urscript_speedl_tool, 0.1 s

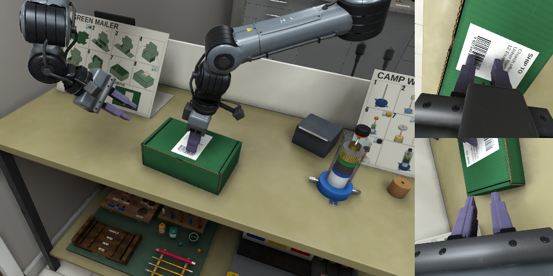R -173 419 635, 68 68 27, -34 61 -71, 24. L 4 500 618, -16 99 6, 23 -3 97, 28. Base. Camera 599, 5 61 79, 100 -8 0

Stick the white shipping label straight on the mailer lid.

speedl(in_tool([-0.013, -0.003, -0.013, 0.00, 0.00, 0.00]), a=5) # right
rq_move(189) # right
speedl(in_tool([-0.007, -0.004, 0.029, 0.00, 0.00, 0.00]), a=5) # left
rq_move(180) # left
set_base([0.000, 0.000, 0.00])
